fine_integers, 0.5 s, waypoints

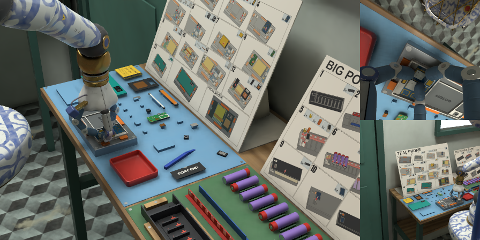R 375 -90 29, 0 1 -100, 0 100 1, 20, tips 0 -18 132, 15 9 132, -16 9 133. Base. Camera 40 -1073 717, 42 74 -53, 87 -49 0
37460,-9011,2904,-52,31414,84,2019,0,-1838,13235,1548,882,13192,-1578,884,13255,0,0,0

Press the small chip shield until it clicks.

37466,-9006,4145,-53,31411,81,2154,0,-1905,13240,1652,997,13261,-1615,893,13253,-2,2,0
